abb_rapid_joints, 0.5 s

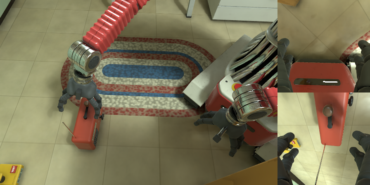R joints 58 41 -37 66 48 -53 -121, 689 -422 206, 34 3 -94, -62 76 -20, 111, tips 18 -64 146, 18 63 147, -18 63 147, -18 -63 147. L joints 26 -6 -40 99 -9 -99 128, 398 -16 208, 0 0 -100, 0 -100 0, 126, tips 18 74 147, 18 -74 147, -18 -74 147, -18 74 147. Torso joints 17. Camera 767 -46 865, -37 -36 -85, -73 69 2
T_ROB_R: MoveAbsJ [58.4,40.7,-37.2,66.2,48.1,-53.5,-121.1], vmax, fine, tool0;
T_ROB_R: g_MoveTo 111.0;
T_ROB_R: Set_thumb [18.4,-63.8,146.4];
T_ROB_R: Set_index [18.4,63.2,147.0];
T_ROB_R: Set_middle [-18.4,63.2,147.0];
T_ROB_R: Set_ring [-18.4,-63.2,147.0];
T_ROB_L: MoveAbsJ [26.4,-6.1,-39.6,99.2,-9.2,-98.5,127.9], vmax, fine, tool0;
T_ROB_L: g_MoveTo 126.1;
T_ROB_L: Set_thumb [18.4,74.0,146.6];
T_ROB_L: Set_index [18.4,-74.1,146.5];
T_ROB_L: Set_middle [-18.4,-74.1,146.5];
T_ROB_L: Set_ring [-18.4,74.1,146.5];
Set_torso [16.7];

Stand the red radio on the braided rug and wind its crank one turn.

T_ROB_R: MoveAbsJ [58.3,40.1,-37.4,64.9,48.2,-52.7,-121.7], vmax, fine, tool0;
T_ROB_R: g_MoveTo 104.5;
T_ROB_R: Set_thumb [18.4,-57.8,146.4];
T_ROB_R: Set_index [18.4,60.2,146.0];
T_ROB_R: Set_middle [-18.4,60.2,146.0];
T_ROB_R: Set_ring [-18.4,-60.2,146.0];
T_ROB_L: MoveAbsJ [26.4,-6.2,-39.6,98.6,-9.1,-98.0,127.9], vmax, fine, tool0;
